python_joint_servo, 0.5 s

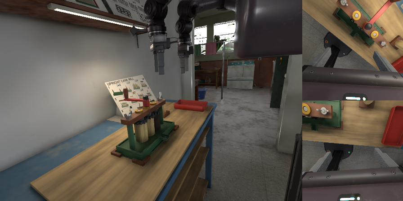R joints 135 55 -129 131 -74 18 152, 370 -226 314, 0 0 -100, 15 -99 0, 110. L joints 145 7 -131 118 -38 34 -128, 392 21 338, 2 -1 -100, 58 -82 2, 110. Torso joints 862. Base. Camera 119 543 376, 51 -82 -26, -86 -50 -8
right.servo_j([2.354, 0.957, -2.248, 2.290, -1.285, 0.312, 2.648])
right.gripper.move(0.110)
left.servo_j([2.529, 0.128, -2.284, 2.055, -0.662, 0.597, -2.231])
left.gripper.move(0.110)
torso.move(0.862)
base.move(0.000, 0.000, 0.000)

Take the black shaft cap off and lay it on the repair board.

left.servo_j([2.451, 0.140, -2.233, 1.989, -0.754, 0.566, -1.661])
